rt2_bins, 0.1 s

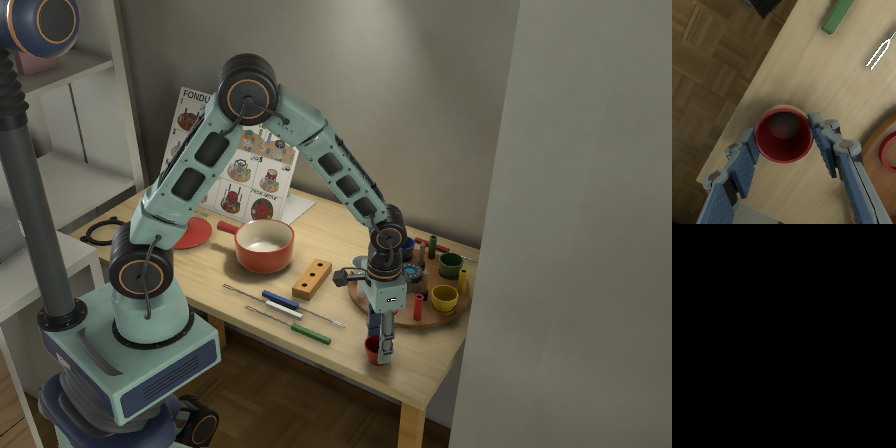R 364 -272 44, 0 0 -100, 50 86 0, 55. Base. Camera -423 -888 997, 61 57 -56, 69 -72 1

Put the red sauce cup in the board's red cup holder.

0 128 128 128 128 128 128 174 128 128 128
